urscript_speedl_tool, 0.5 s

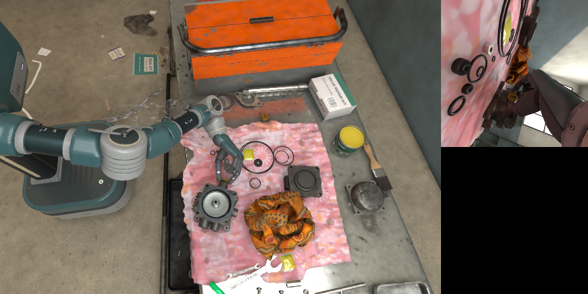R 27 809 256, -25 42 -87, 96 0 -28, 10, tips 13 30 125, 18 64 125, 6 45 75, -10 41 67, -21 40 60. Camera 862, 1 91 41, 100 -2 0

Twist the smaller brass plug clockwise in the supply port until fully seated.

speedl(in_tool([0.000, 0.000, -0.001, 0.00, 0.00, 0.00]), a=5)
rq_move(207)
set_thumb([-0.007, -0.027, 0.004])
set_index([0.000, 0.027, 0.005])
set_middle([0.000, 0.000, 0.000])
set_ring([0.000, 0.000, 0.000])
set_little([0.000, 0.000, 0.000])
